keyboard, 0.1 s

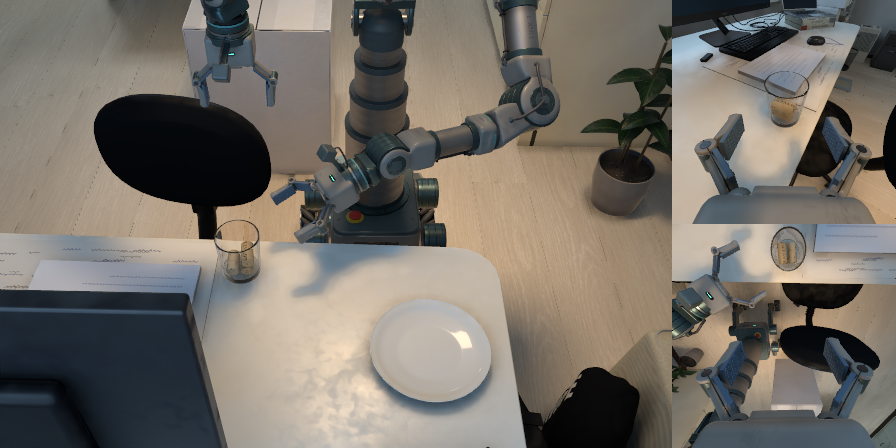R -164 678 931, 0 100 0, -100 0 -1, 96. L -94 873 852, -85 32 -42, -44 0 90, 96. Camera 1700, 0 72 69, 100 0 0

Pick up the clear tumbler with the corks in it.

L> a12 f8 s5
